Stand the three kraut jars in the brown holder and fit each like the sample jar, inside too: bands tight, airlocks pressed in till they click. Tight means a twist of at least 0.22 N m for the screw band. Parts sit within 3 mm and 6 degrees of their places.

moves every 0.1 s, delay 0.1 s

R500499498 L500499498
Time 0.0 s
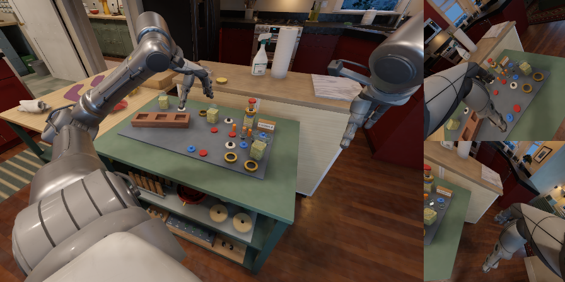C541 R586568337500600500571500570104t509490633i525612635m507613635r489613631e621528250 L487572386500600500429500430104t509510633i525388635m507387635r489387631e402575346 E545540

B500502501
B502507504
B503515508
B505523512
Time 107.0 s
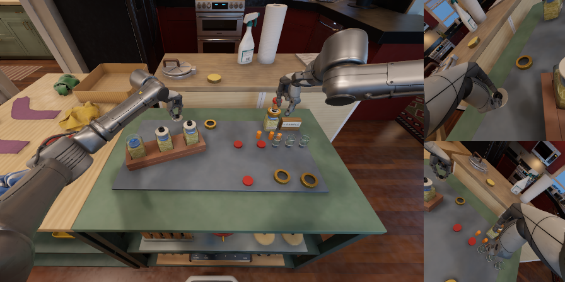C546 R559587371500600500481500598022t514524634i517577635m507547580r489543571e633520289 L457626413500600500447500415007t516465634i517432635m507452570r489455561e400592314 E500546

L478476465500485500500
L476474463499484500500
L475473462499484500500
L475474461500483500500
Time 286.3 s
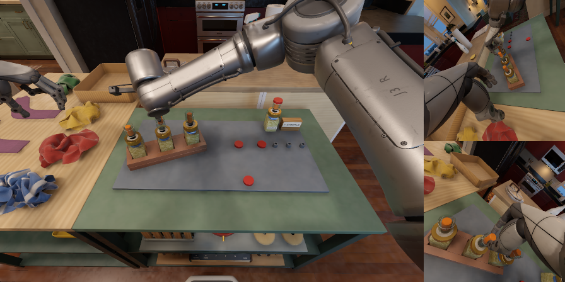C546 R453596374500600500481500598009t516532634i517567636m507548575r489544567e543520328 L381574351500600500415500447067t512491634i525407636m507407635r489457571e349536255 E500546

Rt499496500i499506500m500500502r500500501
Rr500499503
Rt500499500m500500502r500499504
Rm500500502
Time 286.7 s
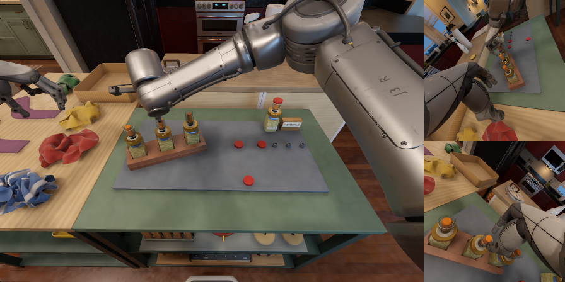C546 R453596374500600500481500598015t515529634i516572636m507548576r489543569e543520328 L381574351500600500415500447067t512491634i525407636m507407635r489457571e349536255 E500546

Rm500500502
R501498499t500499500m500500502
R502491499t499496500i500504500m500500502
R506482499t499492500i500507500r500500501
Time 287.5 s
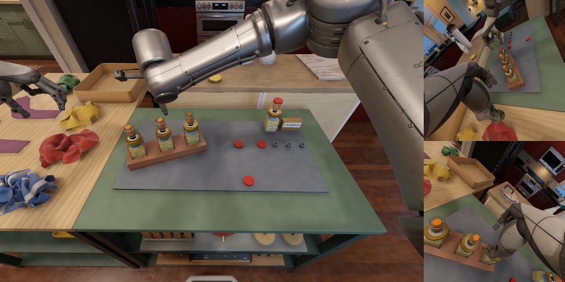C546 R462586375500600501481499598032t513518634i516584636m507547580r489543572e550513327 L381574351500600500415500447067t512491634i525407636m507407635r489457571e349536255 E500546

R559497506e550497497
R559501506e550498494
R558506505e547503494
R556512504e546508494
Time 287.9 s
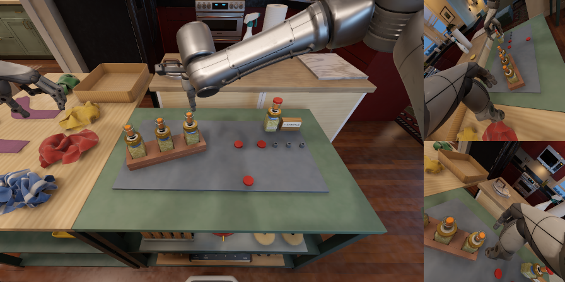C546 R488585378500600501481499598034t513516634i516585636m507547580r489543572e577510324 L381574351500600500415500447067t512491634i525407636m507407635r489457571e348536255 E500546

R553521504e542513494
R550530504e538520495
R548535504e536524495
R547535504e534525494
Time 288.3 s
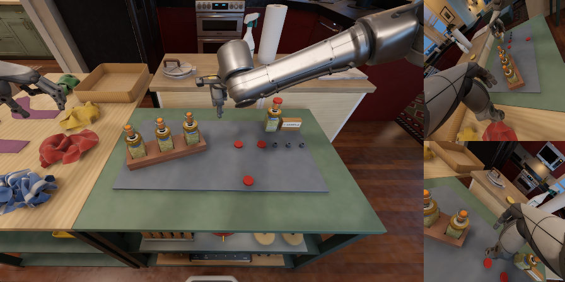C546 R509597380500600500481500598034t513516634i516585636m507547580r489543572e594518322 L381574351500600500415500447067t512491634i525407636m507407635r489457571e348536255 E500546

R546535503e532525493
R546536503e532525491
R545536503500500501500e530525490
R546536503e527524489
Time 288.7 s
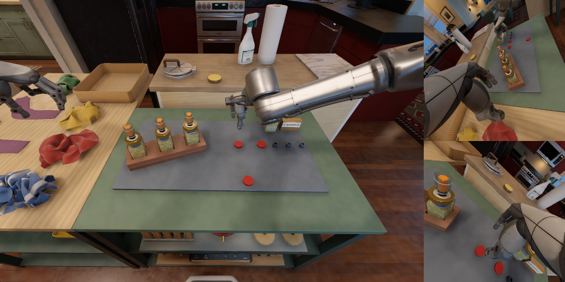C546 R528612381500600500481500598034t513516634i516585636m507547580r489543572e608528318 L380574351500600500415500447067t512491634i525407636m507407635r489457571e348536255 E500546

R546535504
R546536503
R544534503
R540531503
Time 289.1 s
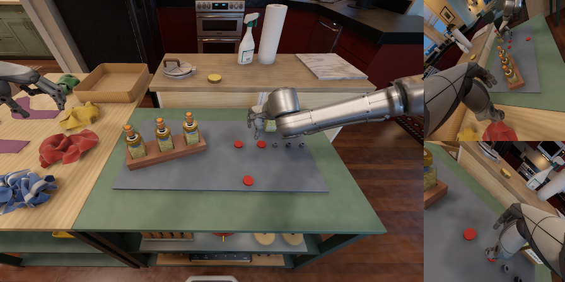C546 R547627383500600500481500598034t513516634i516585636m507547580r489543572e619538312 L380574351500600500415500447067t512491634i525407636m507407635r489457571e348536255 E500546

R531524502
R521516501
R511507500e503503498
R504502499
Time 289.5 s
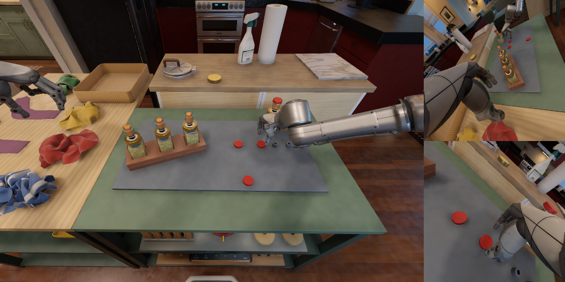C546 R556635384499600500481500598034t513516634i516585636m507547580r489543572e622543309 L380574351500600500415500447067t512491634i525407636m507407635r489457571e348536255 E500546

hold
hold
R500503500
R500508500
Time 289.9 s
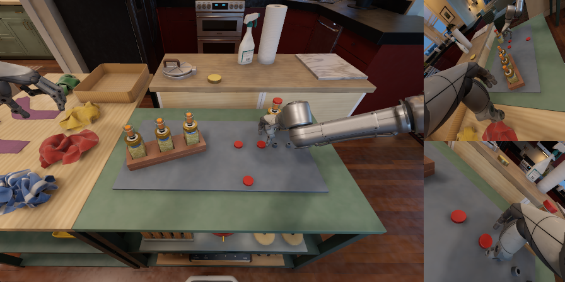C546 R556636384499600500481500598034t513516634i516585636m507547580r489543572e623543309 L380574351500600500415500447067t512491634i525407636m507407635r489457571e348536255 E500546

R500513499
R500515499500500500500t501503500i500498500
R500514499t500505500i500497500
R500511499t501508499i501493499m500500498r500500497
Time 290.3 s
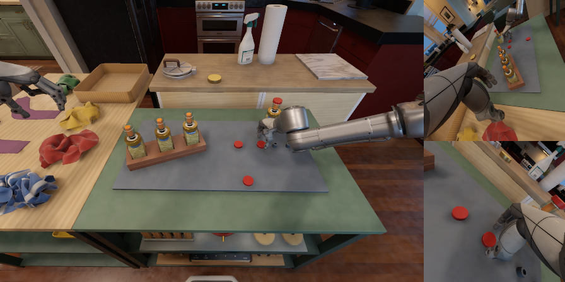C546 R556642384500600500481500598031t513519634i516584636m507547580r489543572e622548310 L380574351500600500415500447067t512491634i525407636m507407635r489457571e348536255 E500546

R501506499t500502500i500497500m500500501r500501500
R501502499t501503500i500496500
Ri499496500m500500501r500500501
Rt501503500i500495500
Rt499500500i500498500
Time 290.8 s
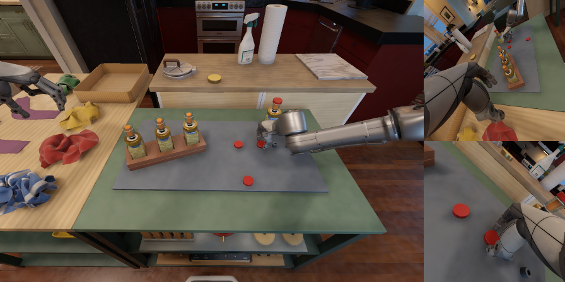C546 R556644385500600500481500598023t514523634i516578636m507547580r489544571e622549310 L380574351500600500415500447067t512491634i525407636m507407635r489457571e348536255 E500546

Rt500505499i501494499m500500499r500500499
Rt500507499i501492498m500500496r500500497
Ri501492498
Rt500506499m500500497r500500497
Rt500505499i500494499m500500497r500500497
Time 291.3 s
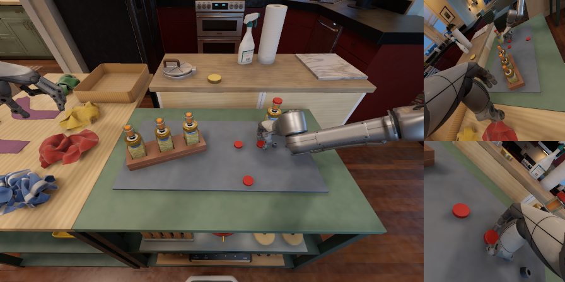C546 R556644385500600500481500598021t514525634i517576635m507547576r489544568e622550310 L380574351500600500415500447067t512491634i525407636m507407635r489457571e348536255 E500546

R501497499t500503500i500497500m500500497r500500497
R501491499m500500497r500501498
R501483499m500500499
R500475499t500505499i500495499e499478500
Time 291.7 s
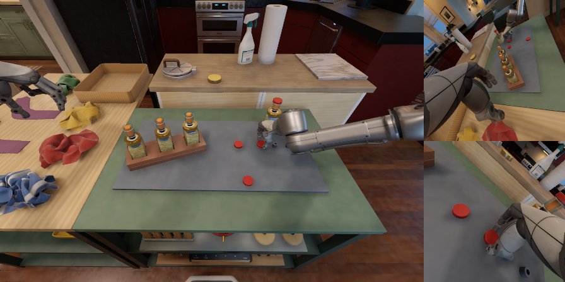C546 R556642384500600500481500598022t514524634i516576635m507547573r489544565e622547309 L380574351500600500415500447067t512491634i525407636m507407635r489457571e348536255 E500546

R500473499e498477500
R500477499
R501486499
hold
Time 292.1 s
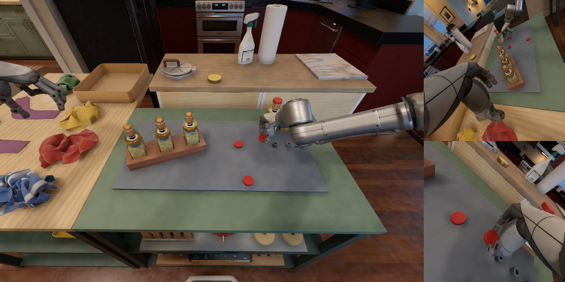C546 R556632384499600500481500598021t514524634i516576635m507547573r489545565e623539309 L380574351500600500415500447067t512491634i525407636m507407635r489457571e348536255 E500546

hold
hold
hold
R494495499
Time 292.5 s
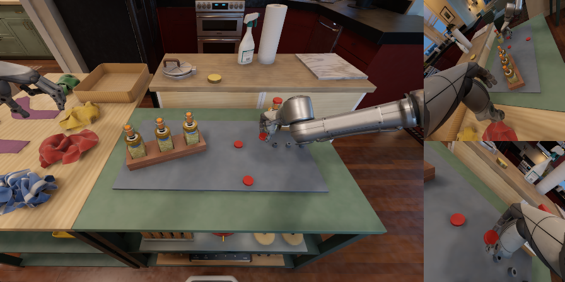C546 R556631384500600500481500598021t514524634i516576635m507547573r489545565e623539309 L380574351500600500415500447067t512491634i525407636m507407635r489457571e348536255 E500546

R485490499
R473483499
R463477499
R456472498e473484518
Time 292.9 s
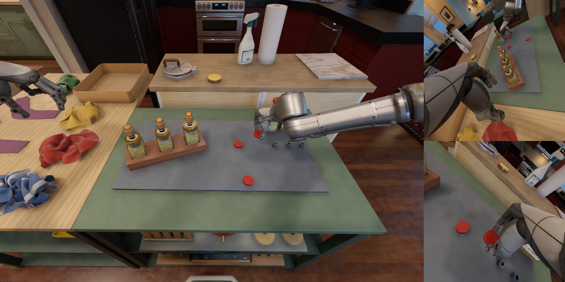C546 R548626384499600500481500598021t514524634i516576635m507547573r489545565e620538311 L380574351500600500415500447067t512491634i525407636m507407635r489457571e348536255 E500546

R453470498e468481519
R452470498t500505499e467481518
R452470498t499506499e465482517
R453470498t499505499e463482516
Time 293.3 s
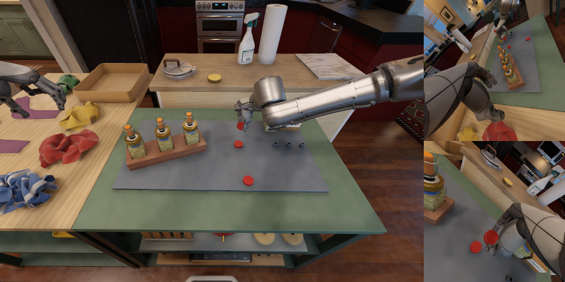C546 R525613384499600500481500598021t514524634i516576635m507547573r489545565e605528320 L380574351500600500415500447067t512491634i525407636m507407635r489457571e348536255 E500546

R453470499t499505499e463483514
R453469499t499505499e463483512
R452470498t499505499e460483511
R452471498t499505499e458483509
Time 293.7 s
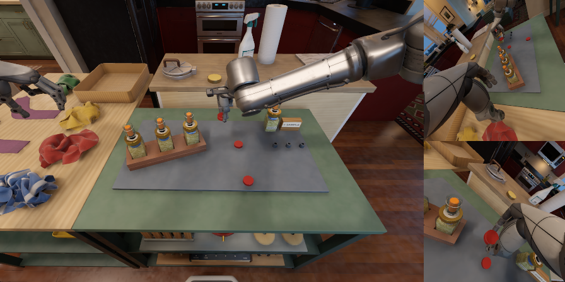C546 R508602384500600500481500598021t514524634i516576635m507547573r489545565e593523324 L381574351500600500415500447067t512491634i525407636m507407635r489457571e348536255 E500546

R452473498501500500500t499505499e457487508
R452479498t499505499e457491507
R455487498t499505499e458497507
R464493499t499505499e465502506
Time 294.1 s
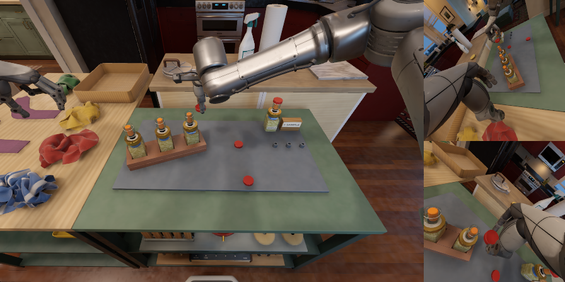C546 R485592384500600500481500598021t514524634i516576635m507547573r489545565e572516327 L381574351500600500415500447067t512491634i525407636m507407635r489457571e348536255 E500546

R476498499t499505499e476504504
R489499499t499505499e488503502
Rt499505499e496502501
Rt499505499
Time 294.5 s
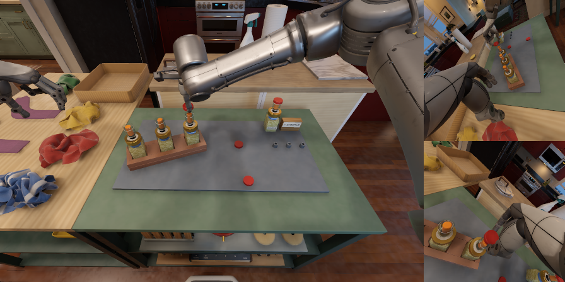C546 R478592384500600501481499598021t514524634i516576635m507547573r489545565e566516328 L381574351500600500415500447067t512491634i525407636m507407635r489457571e349536255 E500546

Rt499505499
R501500498t499505499
R502504498500500501500t499505499
R502508498t499505499
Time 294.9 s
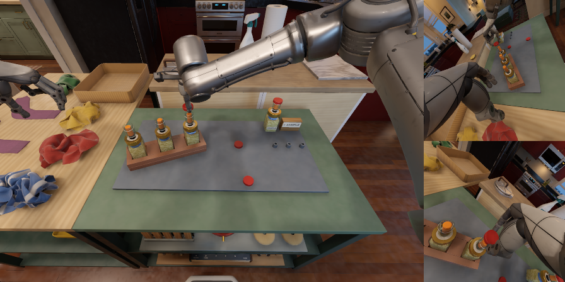C546 R478592383499600501481499598021t514524634i516576635m507547573r489545565e566517328 L381574351500600500415500447067t512491634i525407636m507407635r489457571e348536255 E500546

R503511498500500501500t499505499
R502512498t499505499
R502512498t499505499
R501509499t498505499
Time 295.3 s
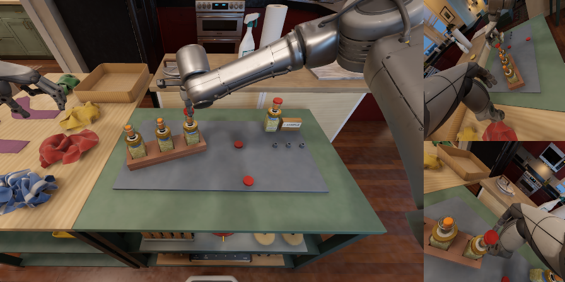C546 R479597383498600500481499598021t514524634i516576635m507547573r489545565e567520329 L381574351500600500415500447067t512491634i525407636m507407635r489457571e348536255 E500546

R501505499t498505499
R501501499t498505499
Rt498505499
Rt498505499
Rt499504500i501497500
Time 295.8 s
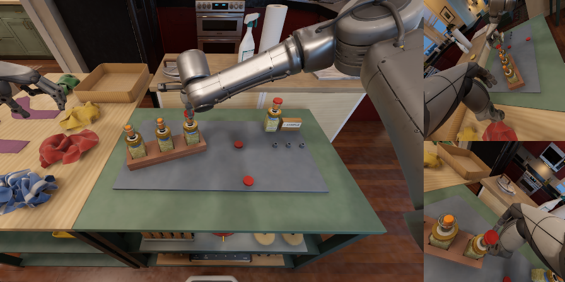C546 R479599383498600500481499598021t514524634i516576635m507547573r489545565e567522330 L381574351500600500415500447067t512491634i525407636m507407635r489457571e348536255 E500546

Rt499501500i500499500
Rt500499500i500501500
hold
Rt500499500i500501500
Rt500499500i500501500
Rt500497500i500503500
Rt499494500i500507500m500500502r500500502
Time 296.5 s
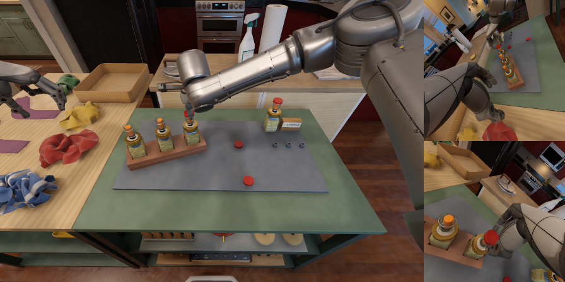C546 R479600383498600500481499598024t514523634i516578635m507547573r489545565e567522330 L381574351500600500415500447067t512491634i525407636m507407635r489457571e348536255 E500546

Rt499492500i500509500m500500504r500499504
Rm500500505r500499505
Rm500500504
Rm500500503r500500502
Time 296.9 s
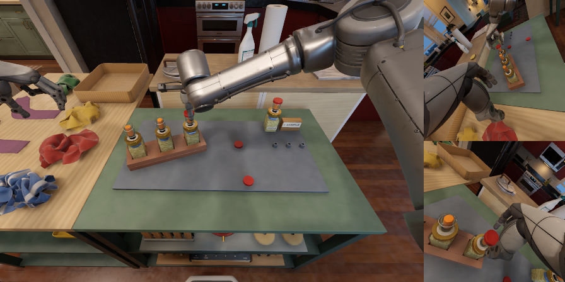C546 R479600383498600500481499598036t513515634i516587635m507547578r489544569e567522330 L381574351500600500415500447067t512491634i525407636m507407635r489457571e348536255 E500546

R501497499r500500501
R501491499r500500501
R503483499t500501500i500498500e500490497
R510472498t500503500i501496500e507481493
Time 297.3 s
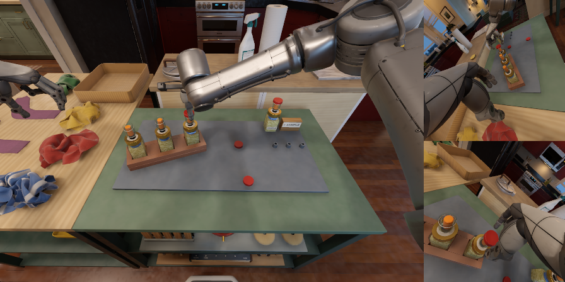C546 R479597383498600500481499598037t513514634i516588635m507547580r489544571e567520329 L381574351500600500415500447067t512491634i525407636m507407635r489457571e348536255 E500546

R519466499t500506500i501493500m500500497r500500497e516479491
R534477499t500501500i501500500m500500501r500500501e528486491
R546495500i500502500r500500501e537497492
R548517500e537510495
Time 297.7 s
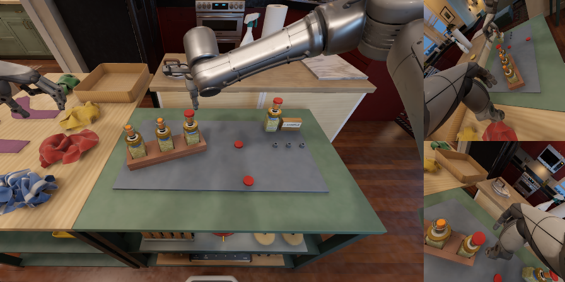C546 R489587383498600501481499598032t513517634i517584635m507547579r489543571e579513325 L381574351500600500415500447067t512491634i525407636m507407635r489457571e349536255 E500546

R543531501e531519498
R537540500
R533543499
R533544499500500499500
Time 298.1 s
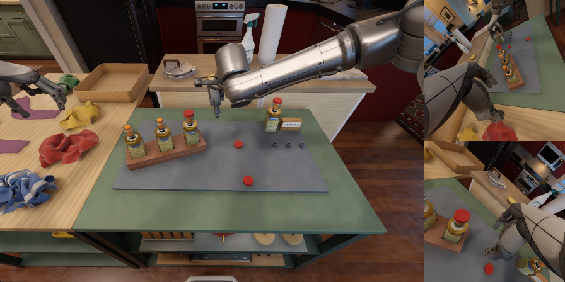C546 R506601384498600501481499598034t513516634i517585635m507547581r489544571e592523324 L381574351500600500415500447067t512491634i525407636m507407635r489457571e348536255 E500546

R533544499e520529499
R533544500e518528498
R532543500
R531541499
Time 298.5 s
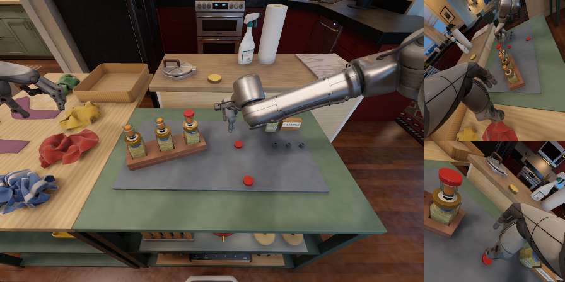C546 R519620384499600500480500598034t513516634i517585635m507547581r489544571e601535323 L381574351500600500415500447067t512491634i525407636m507407635r489457571e348536255 E500546

R528537499
R522529500500500500500
R514519499
R507509499
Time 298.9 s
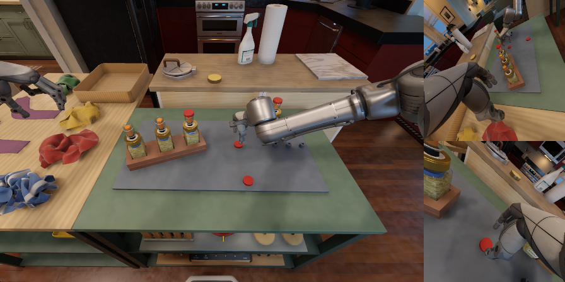C546 R529634384499600500480500598034t513516634i517585635m507547581r489544571e606544321 L380574351500600500415500447067t512491634i525407636m507407635r489457571e348536255 E500546

R503502499
hold
hold
R501503499
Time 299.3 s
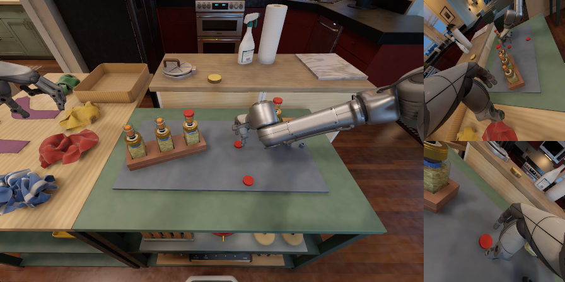C546 R530635384499600500480500598034t513516634i517585635m507547581r489544571e607545321 L380574351500600500415500447067t512491634i525407636m507407635r489457571e348536255 E500546

R501508499e495503503
R501513499e495507503
R500514500500500500500t500501500i499498500e496512503 Le500504503
R501514499i500499500e497513503
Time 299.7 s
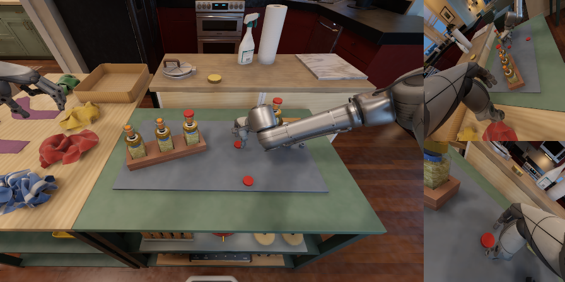C546 R530640384500600500480500598034t513516634i516585635m507547581r489544571e606548321 L380574351500600500415500447067t512491634i525407636m507407635r489457571e348536255 E500546

R501509500t500506500i500494500m500500498r500500498e497510502
R501507498t500501500i500499500m499500500r500499500e497507502
R501502499t501503500i500496500r500500501e498503501
R501500499t501503500i500495500m500500501r500500501e498501501
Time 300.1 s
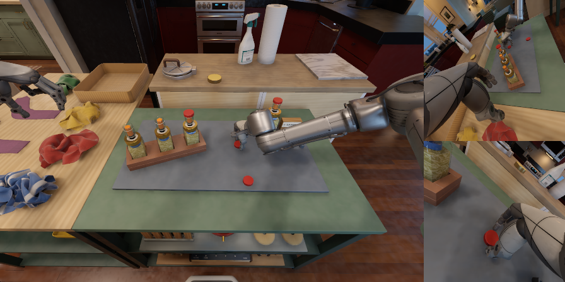C546 R530644384500600500480500598029t513519634i516582635m507547580r489543571e605551322 L380574351500600500415500447067t512491634i525407636m507407635r489457571e348536255 E500546

Re498503502
Rt501504500i500495500
Rt501504500i500497500
Rt501504500
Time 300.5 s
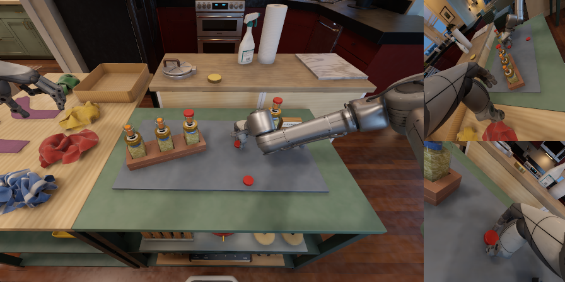C546 R530643384500600500480500598023t514524634i516578636m507547580r489543571e605550322 L380574351500600500415500447067t512491634i525407636m507407635r489457571e348536255 E500546

Ri500494499m500500499r500500499
R501499499t500506499i501491498m500500496r500500497
R501494499t500505499r500500497
R501487499t501507499i501492499m500500497r500500497
R501478499t500508498m500500497r500500497
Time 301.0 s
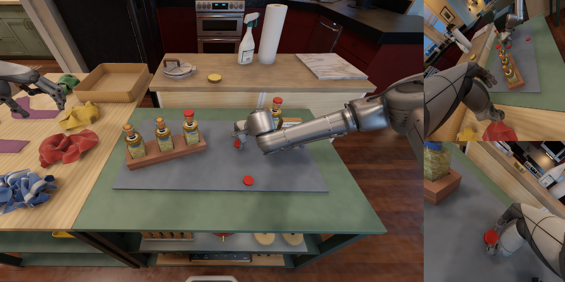C546 R530642384500600500480500598021t514524634i517575635m507547577r489543569e606549321 L380574351500600500415500447067t512491634i525407636m507407635r489457571e348536255 E500546

R500473499t500508498m500500497r500500497
R500475499t500508499m500500497r500500497
R500482499t500507499m500500497r500501497
R502490499
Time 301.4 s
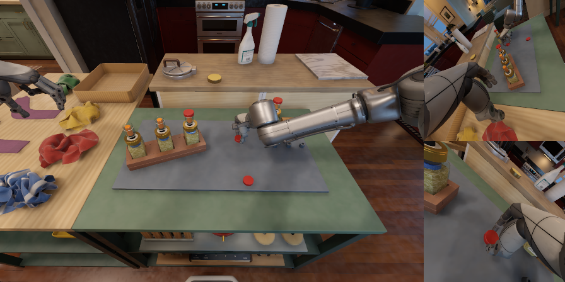C546 R530632384500600500480500598021t514525634i517575636m507547573r489543565e607542321 L380574351500600500415500447067t512491634i525407636m507407635r489457571e348536255 E500546

Rt500507499m500501497r500501498
R501499499t500506499i500494499r500501499
Rt500506499m500500499e494497503
Rt500505499m500500501
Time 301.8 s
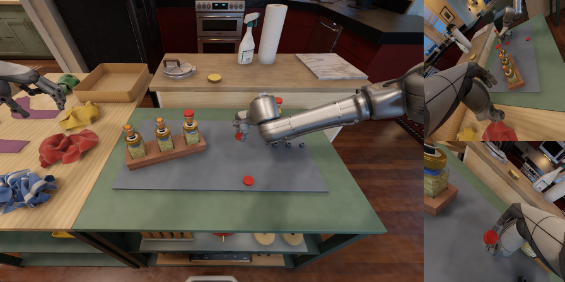C546 R530631384500600500480500598021t514524634i516575636m507548570r489545562e607541321 L380574351500600500415500447067t512491634i525407636m507407635r489457571e348536255 E500546

Rt500505499i501495499r500500501
R500498499t500504499m500500502r500500502
R496494498500500500500t500504499m500499502
R490487497t500507499i500494499
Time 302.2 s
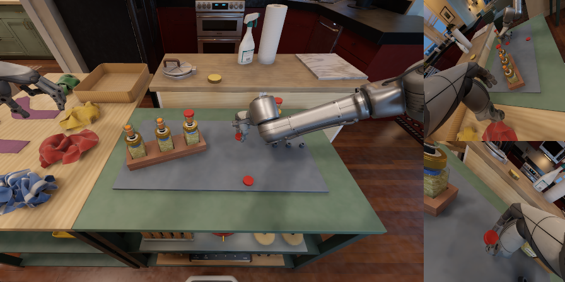C546 R530631384500600500480500598022t514524634i516575636m507548571r489545564e606540321 L380574351500600500415500447067t512491634i525407636m507407635r489457571e348536255 E500546

R480478496t501508499i501493499m499500500
R473470496t501509499m500501499r500500499
R467465495t500508499m500501498r500500498
R464462494t500507499e473475508
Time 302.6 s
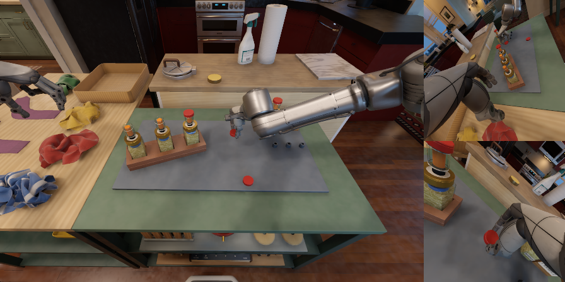C546 R521621383500600500481500598021t514525634i517576636m507548572r489545564e600534323 L380574351500600500415500447067t512491634i525407636m507407635r489457571e348536255 E500546

R464461494501500500500t500505499i500493498e471473507
R464461494t500504499i500494499m500500501r500500501
R463461493t500504499i500495499m500499502
R463462494t501507499i501494499r500500502
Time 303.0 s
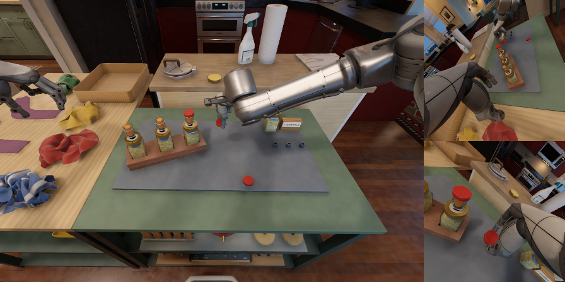C546 R507607381500600501480499598022t514524634i516575635m507548571r489545563e591525325 L381574351500600500415500447067t512491634i525407636m507407635r489457571e348536255 E500546

R461465494t500508499i501493499r500500501
R457470493t500509499m500501499r500500499e461482504
R453479492501500500500t501508499m500501498e456487505
R450488492t500506499e452496506
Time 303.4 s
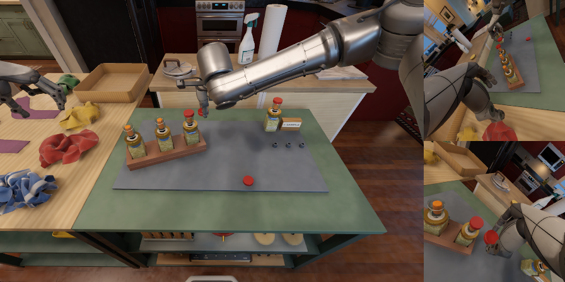C546 R487592379500600501481499598021t514525634i516576636m507548572r489545564e573515327 L381574351500600500415500447067t512491634i525407636m507407635r489457571e348536255 E500546

R449496492t500504499i501494499m500499500e451502505
R449499492t500503499i501495499m500499502r500500501e450506504
R452501492t500503499i500496499m500499503r500499502e453507502
R457502492502500501500m500500503r500499503e457508500
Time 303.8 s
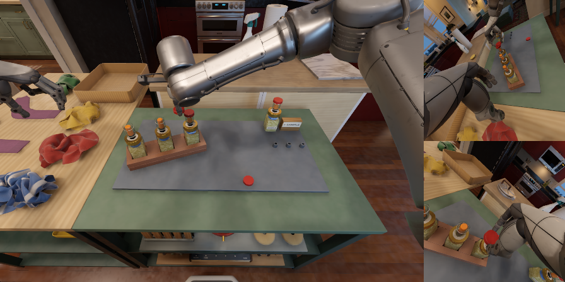C546 R469591376500600501481499598021t514524634i517575636m507547571r489545563e558515328 L381574351500600500415500447067t512491634i525407636m507407635r489457571e349536255 E500546

R468502494t500508499i500494499
R479502496t501509499i501493499m500501499r500501500
R491500498t500509499i501492499m500501498r500501498
R498500498t500507499i501491498m500500497r500501497
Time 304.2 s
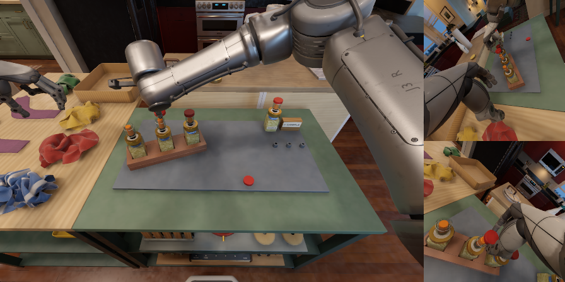C546 R453592374500600502481498598021t514525634i516576636m507548573r489545565e544518328 L381574351500600500415500447067t512491634i525407636m507407635r489457571e349536255 E500546

Rt500506499i501492498m500500498
Rt500505499i501494499
R501500499t500504499i501496499m500500501r500500501
R501504499t500506499i500495499m500500502r500499502
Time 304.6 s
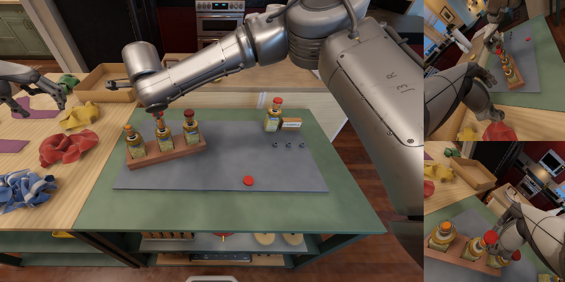C546 R453592374499600503481497598021t514524634i517575636m507548571r489545563e544518328 L381574351500600500415500447067t512491634i525407636m507407635r489457571e349536255 E500546

R502508498500500501500t500507499i500494499
R502511498t500508499i500493499m499500500r499500500
R501511498t500508499i501492499m500500499r500501498
R501510498t500507499m500500498
